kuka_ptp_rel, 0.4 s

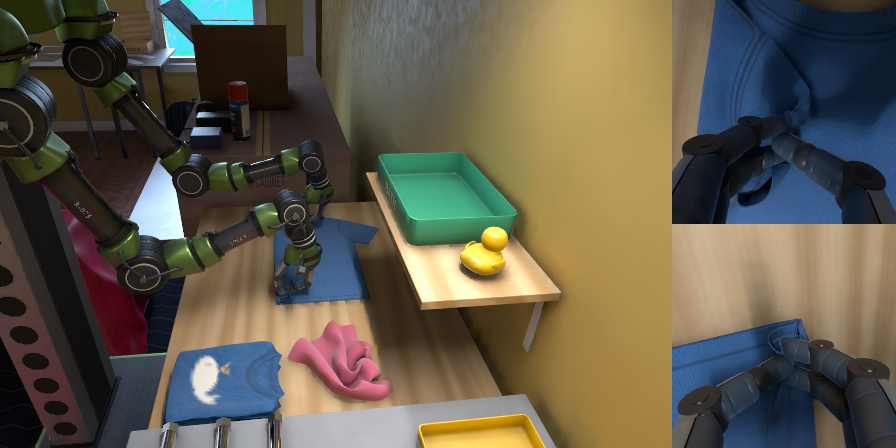R joints -13 17 94 -5 -93 -167, 533 -119 28, -37 -1 -93, -93 3 37, 0, tips 0 -3 140, 12 8 145, -12 7 144. L joints -5 26 81 -11 -90 -164, 599 190 34, -37 1 -93, 90 24 -36, 0, tips 0 -1 139, 12 -6 145, -12 -3 143. Torso joints 563. Base. Camera 528 -1041 776, 12 85 -51, 99 -12 2

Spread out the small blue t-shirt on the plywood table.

R: PTP_REL {A1 -0.24, A2 -1.36, A3 1.18, A4 -0.36, A5 1.39, A6 0.26}
L: PTP_REL {A1 -0.04, A2 -1.06, A3 0.40, A4 -0.12, A5 1.81, A6 0.35}
